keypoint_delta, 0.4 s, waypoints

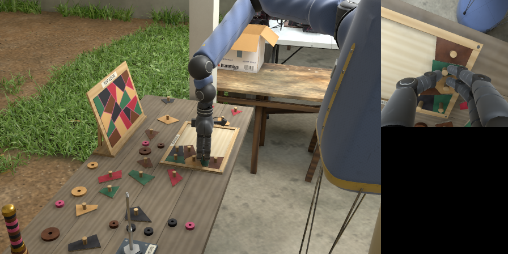R 48 925 1474, -2 100 -1, -2 -1 -100, 8, tips 0 -16 176, 15 15 178, -15 14 178. Base. Camera 966, 0 48 88, 100 0 0

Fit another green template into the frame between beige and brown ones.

R496502491506499500507500509t500502499i500497499m500500500 B500500500
